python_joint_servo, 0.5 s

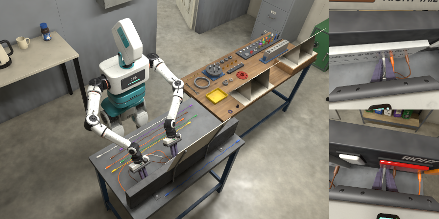R joints 89 39 -108 69 -104 47 -140, 690 -296 59, 50 0 -87, 0 -100 0, 11. L joints 84 2 -104 57 -112 52 -111, 671 -31 56, 51 -15 -85, -1 -99 17, 10. Torso joints 384. Base. Camera 1399 -822 1716, -50 45 -74, 63 77 4
right.servo_j([1.545, 0.676, -1.892, 1.210, -1.818, 0.816, -2.435])
right.gripper.move(0.011)
left.servo_j([1.470, 0.042, -1.812, 1.002, -1.959, 0.906, -1.937])
left.gripper.move(0.010)
torso.move(0.384)
base.move(0.000, 0.000, 0.000)

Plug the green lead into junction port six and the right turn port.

right.servo_j([1.544, 0.675, -1.890, 1.205, -1.815, 0.816, -2.440])
right.gripper.move(0.019)
left.servo_j([1.471, 0.041, -1.812, 0.998, -1.957, 0.909, -1.939])
left.gripper.move(0.025)
